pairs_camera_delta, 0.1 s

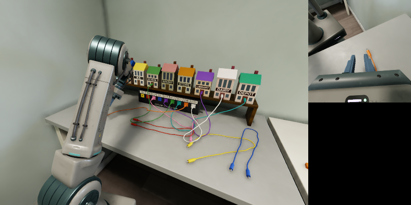R -264 25 733, -49 87 -7, -67 -32 67, 24. Base. Camera 430, 1 -90 -43

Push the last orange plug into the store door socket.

position x=-32 y=+13 z=+12 rotation rx=+0.1 ry=-8.6 rz=-4.1 | base forward=+0 left=+0 turn_left=+0.0
